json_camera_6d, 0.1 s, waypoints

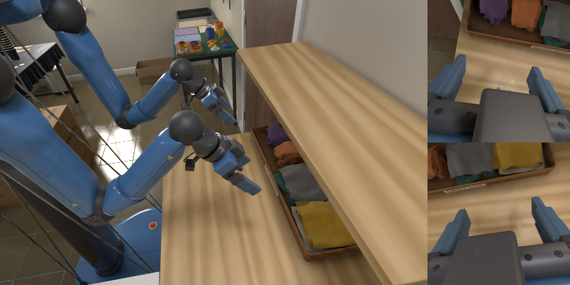R 92 83 611, 67 51 54, 14 63 -76, 94. L 52 -105 834, 67 51 54, 14 63 -76, 94. Base. Camera 668, -8 -76 -65
{"right": {"position": [0.092, 0.083, 0.611], "rotation": [0.730, -0.587, -0.351, 0.140, 0.630, -0.764], "gripper": 0.094}, "left": {"position": [0.052, -0.105, 0.834], "rotation": [0.730, -0.585, -0.353, 0.140, 0.634, -0.761], "gripper": 0.094}, "base": [0.000, 0.000, 0.000]}

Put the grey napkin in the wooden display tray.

{"done": true}
